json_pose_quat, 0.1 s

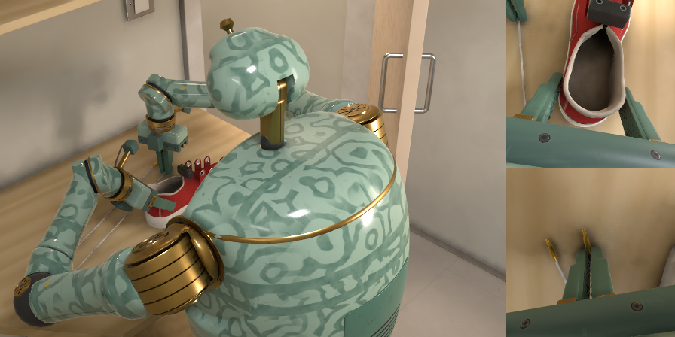R 590 -215 13, 0 0 -100, -96 -30 0, 5. L 464 -82 59, -5 -74 -67, -100 7 -1, 63. Base. Camera -557 746 1041, 55 -61 -57, -75 -66 -1
{"right": {"position": [0.590, -0.215, 0.013], "rotation": [0.000, -0.805, 0.593, 0.001], "gripper": 0.005}, "left": {"position": [0.464, -0.082, 0.059], "rotation": [0.296, 0.623, -0.668, 0.280], "gripper": 0.063}, "base": [0.000, 0.000, 0.000]}

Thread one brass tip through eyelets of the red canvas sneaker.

{"right": {"position": [0.590, -0.216, 0.032], "rotation": [0.004, -0.818, 0.575, -0.007], "gripper": 0.000}, "left": {"rotation": [0.296, 0.624, -0.667, 0.281], "gripper": 0.054}}
